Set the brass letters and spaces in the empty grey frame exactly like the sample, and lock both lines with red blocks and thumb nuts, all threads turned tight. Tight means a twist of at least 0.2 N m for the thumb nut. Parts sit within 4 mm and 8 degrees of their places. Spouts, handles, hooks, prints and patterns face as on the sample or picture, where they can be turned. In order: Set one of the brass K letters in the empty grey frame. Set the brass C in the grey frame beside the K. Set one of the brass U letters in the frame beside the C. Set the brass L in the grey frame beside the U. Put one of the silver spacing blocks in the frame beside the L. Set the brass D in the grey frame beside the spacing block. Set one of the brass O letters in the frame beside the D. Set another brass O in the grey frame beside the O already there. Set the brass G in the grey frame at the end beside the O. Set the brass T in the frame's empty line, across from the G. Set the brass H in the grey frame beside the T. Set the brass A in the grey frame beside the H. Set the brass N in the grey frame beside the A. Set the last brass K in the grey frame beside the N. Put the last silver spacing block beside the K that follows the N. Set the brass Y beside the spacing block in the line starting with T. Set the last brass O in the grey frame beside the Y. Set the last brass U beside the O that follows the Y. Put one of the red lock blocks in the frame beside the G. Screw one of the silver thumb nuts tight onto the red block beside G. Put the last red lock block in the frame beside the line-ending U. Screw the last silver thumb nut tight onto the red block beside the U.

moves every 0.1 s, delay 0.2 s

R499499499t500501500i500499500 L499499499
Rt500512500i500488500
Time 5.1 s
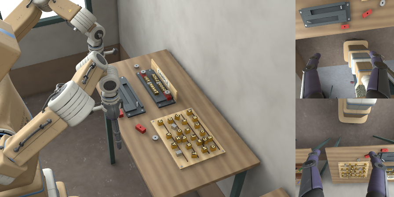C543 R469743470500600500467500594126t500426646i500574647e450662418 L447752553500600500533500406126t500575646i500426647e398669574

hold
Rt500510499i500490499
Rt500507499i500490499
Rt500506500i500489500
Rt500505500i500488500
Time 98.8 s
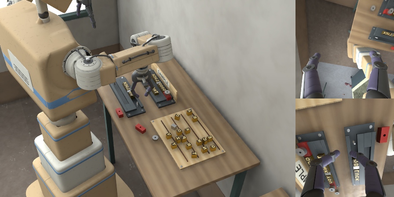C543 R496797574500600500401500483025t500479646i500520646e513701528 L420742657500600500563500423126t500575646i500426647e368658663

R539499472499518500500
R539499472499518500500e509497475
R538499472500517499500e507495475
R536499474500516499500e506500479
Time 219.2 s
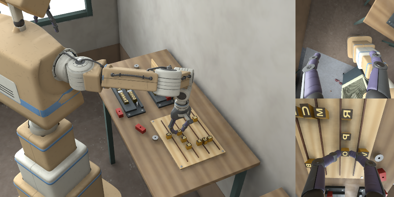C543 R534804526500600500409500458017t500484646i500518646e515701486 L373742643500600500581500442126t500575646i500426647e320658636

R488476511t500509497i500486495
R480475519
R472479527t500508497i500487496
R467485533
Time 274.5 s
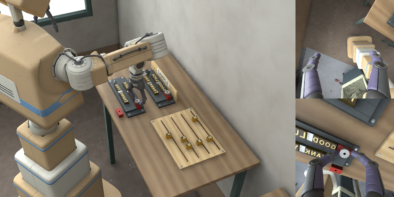C543 R486800570500600500585500447032t500475646i500524647e504696531 L372742644500600500581500442126t500575646i500426647e320659636

R500499499500448500500
R500498499500459500500
R499499499500468500500
R499499499500472500500e494491508
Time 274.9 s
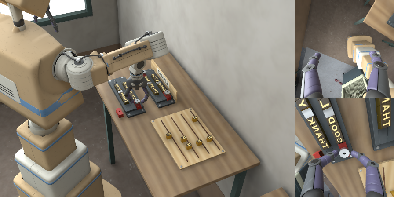C543 R486800570500600500598500520032t500475646i500524647e504695532 L372742644500600500581500442126t500575646i500426647e320659636

R499499499500478500500e488478515
R500498499500487500500
Re494492507
hold
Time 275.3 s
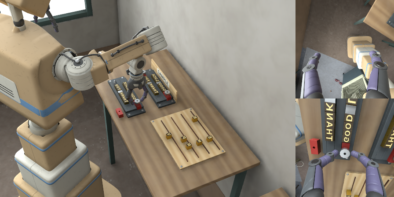C543 R486800570501600500584500554032t500475646i500524647e500688536 L372742644500600500581500442126t500575646i500426647e320659636

hold
hold
Rt500506500i500495500
hold
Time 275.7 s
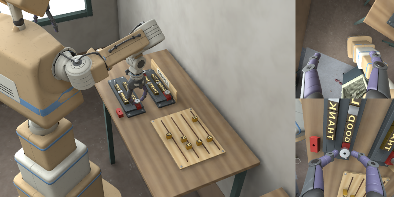C543 R486800570500600500584500555032t500475646i500524647e500688537 L372742644500600500581500442126t500575646i500426647e320658636

R500500499t500505500i500495500
R500500499501502500500t500503499i500496499
R500499499501512500500t500508497i500489496
R500499499500524500500t500513495i500483493e506512494
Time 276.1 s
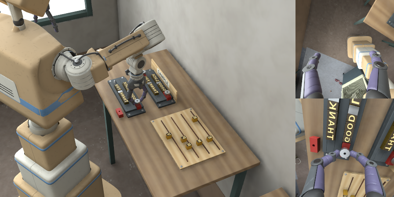C543 R486800570500600500584500554023t500480646i500520647e500688536 L372742644500600500581500442126t500575646i500426647e320658636

R500499499500538500500
R500499499500548500500t500514495i500482493e509519490
R500498499500553500500
R500498499500555500500
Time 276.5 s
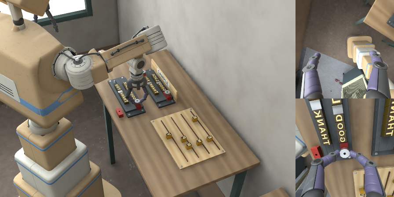C543 R486801570500600500600500506020t500482646i500518646e503693533 L372742644500600500581500442126t500575646i500426647e320658636

R500499499500554499500t500513495
R500499499500555499500i500484494
R501498499500555500500
R501498499501554500500
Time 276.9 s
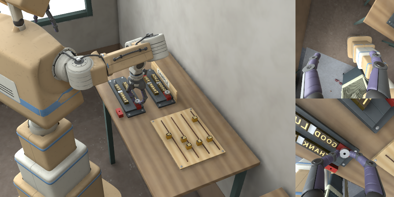C543 R486801570500600500573500431020t500481646i500518646e505699530 L372742644500600500581500442126t500575646i500426647e320659636

R501499499500554500500t500512496i500485495
R501499499500556500500
R501499498500555500500
R501499498500554500500t500511496i500486495e500502500
